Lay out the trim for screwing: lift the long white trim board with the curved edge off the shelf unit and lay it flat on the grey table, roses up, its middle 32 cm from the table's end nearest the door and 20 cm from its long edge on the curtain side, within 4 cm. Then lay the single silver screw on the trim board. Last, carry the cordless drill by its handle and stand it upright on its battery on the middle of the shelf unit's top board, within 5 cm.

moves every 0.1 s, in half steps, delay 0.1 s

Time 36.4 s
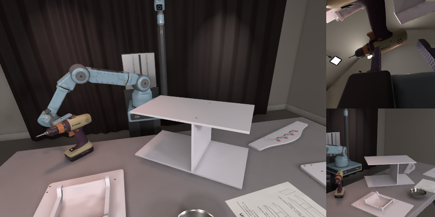C519 R368595460583503444556482581072e377531505

R522538473
R518518487500502500500
hold
hold
hold
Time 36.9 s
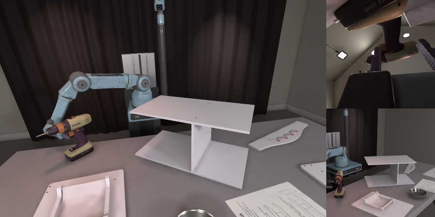C519 R371605454578500438561481577072e378539500

hold
R500500498
hold
hold
R512498486500498502500
R527498470500496502500
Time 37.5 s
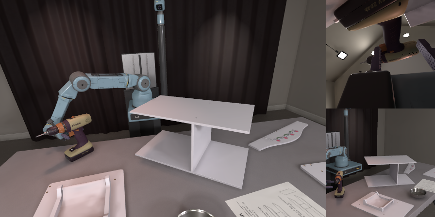C519 R371604454578500438561481577072e379539500

R541498460500496500500
R547500461500498500483
R550500463
R547500469
R537498485
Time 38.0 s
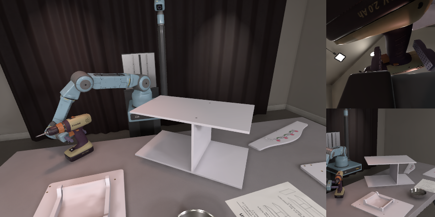C519 R382604444580500440559481578060e386537492

R527496498
R513496506
hold
hold
R500500502500500500460
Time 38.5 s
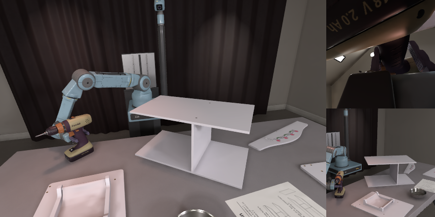C519 R388604443580501440559481578055e389535489

R500500500500500500460
R500500500500500500460
R500500500500500500460
R500500500500500500490
R498500500500500500490
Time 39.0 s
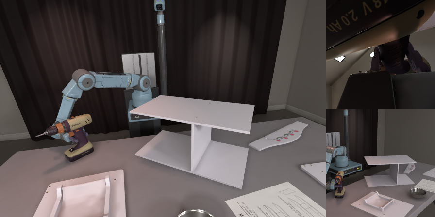C519 R388604443580501440559481578047e389535489

R498500500500500500490
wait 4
R500480500
R502456500
R514424498
R531408499498500500500e536420500
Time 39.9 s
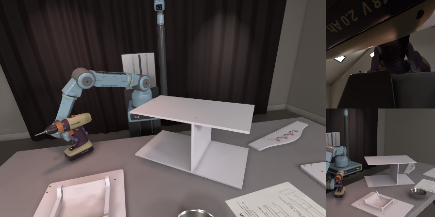C519 R388600443580501440559481578046e390531490

R553406498
R569412498
R575416497
R577416498
R577416500
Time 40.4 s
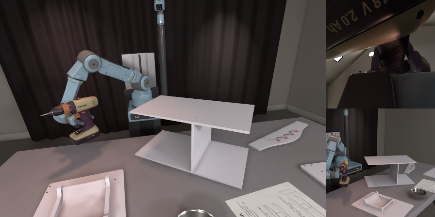C519 R402578443580501439560481578046e404509490

R577416500
R577418498
R579416498
R577416500
R577418500
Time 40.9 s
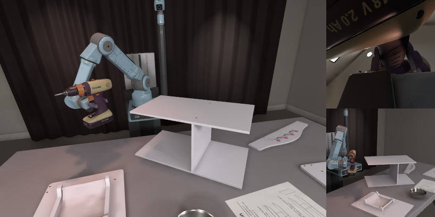C519 R423557442580501440560481578046e424488494

R577420500496500499500
R581424498e579452537
R587434497
R596444493
R601460491
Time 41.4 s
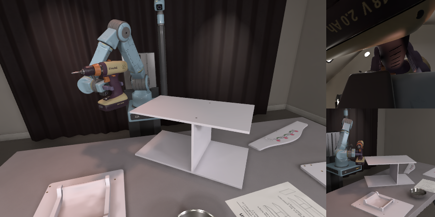C519 R445537441580501439560482578046e446474504

R604474492498498498500
R605488490
R607496488
R609502488
R609502490
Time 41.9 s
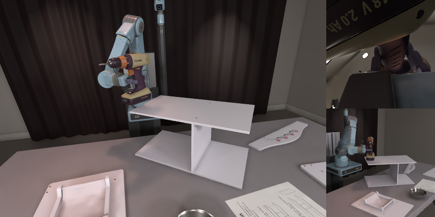C519 R473532438580500440559482578046e463469510

R606500492498500500500
R606500492
R608500492e557508511
R610500495
R610496497
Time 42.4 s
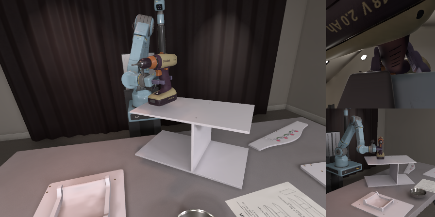C519 R503534435580500440559482578046e478469514

R606494494
R592498494
R576508493
R543518497
R514524498
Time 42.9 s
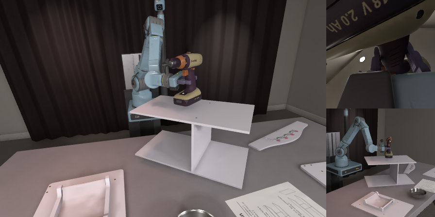C519 R529536433580501440559482578046e491472516

R500516500
R498502500
hold
hold
R500500500498500498500
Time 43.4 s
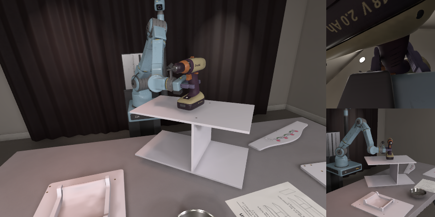C519 R531540433580500440559482579046e493474514

R500506500
R500510500
R500504500
R500500502
R498502500500500500525
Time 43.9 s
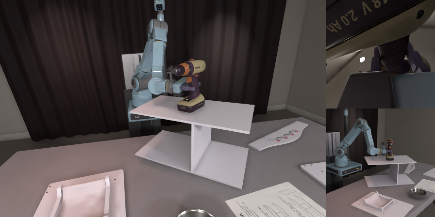C519 R531542433580500440559482579046e494476512

R498502500
R498506502
R488508498
R474506500
R457502516
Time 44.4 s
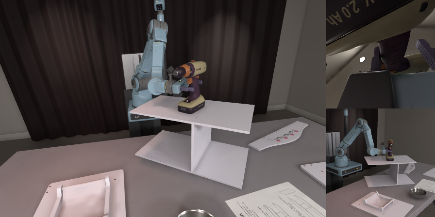C519 R530543433580499440559482579071e494476511

R446498534
R445488542
R450482537e470476524
R463478529
R477482519
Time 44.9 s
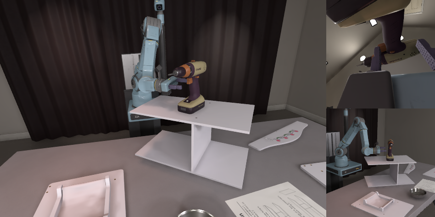C519 R517541440580499440559482579071e486472514

R489490508
R496496501
hold
hold
hold
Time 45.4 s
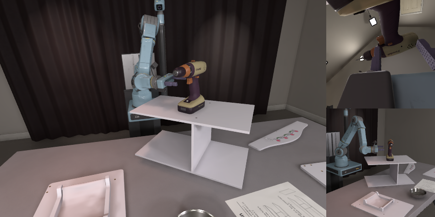C519 R514538443580499440559482579071e484469516

hold
hold
hold
hold
hold
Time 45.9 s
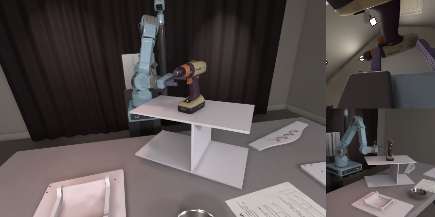C519 R514538443580499440559482579071e484469516

done
